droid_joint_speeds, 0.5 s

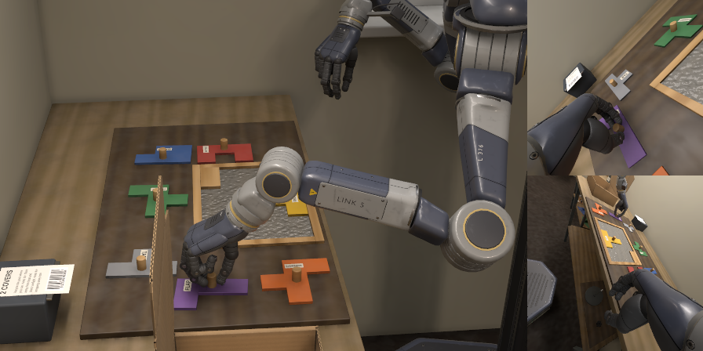R joints 90 35 -68 122 73 -103 -42, 333 -239 934, 0 0 -100, 49 87 0, 28, tips 15 26 124, 24 68 126, 6 68 126, -10 40 66, -21 39 60. L joints 80 48 -76 91 47 -64 2, 505 393 856, 0 0 -100, -100 0 0, 12, tips 15 -33 124, 23 -60 125, 6 -59 125, -10 -40 66, -21 -39 59. Torso joints 576. Base. Camera 270 1472 1650, 12 -87 -48, -99 -13 0

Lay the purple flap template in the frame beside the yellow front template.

[0.00, 0.00, 0.00, 0.00, 0.00, 0.00, 0.00, 0.71, 0.000, 0.000, 0.000, 0.000, 0.000, 0.000, 0.000, 0.000, 0.000, 0.000, 0.000, 0.000, 0.000, 0.000, 0.000, 0.00, 0.03, 0.01, 0.02, 0.02, -0.02, 0.02, 1.00, 0.001, -0.014, -0.004, 0.000, 0.002, 0.000, 0.000, 0.003, -0.002, 0.000, -0.001, -0.006, -0.001, -0.001, -0.005, -0.001, 0.000, 0.000, 0.000]
